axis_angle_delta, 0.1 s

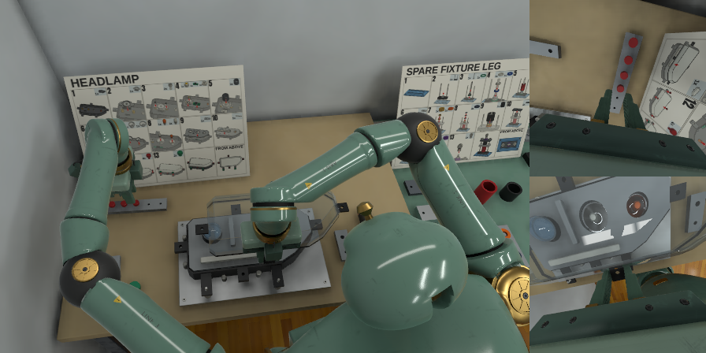R 374 99 126, 0 -1 -100, -24 -97 1, 23. L 661 346 75, -1 1 -100, 96 -26 -1, 22. Base. Camera 72 259 902, 52 -24 -82, -37 -93 4

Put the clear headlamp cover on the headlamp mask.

right position: 0.4 4.5 -0.8; rotation: 0.63 -0.78 0.03 0.8; gripper: 0.0
left position: 0.0 -0.1 -0.2; rotation: 0.45 -0.89 0.06 0.3
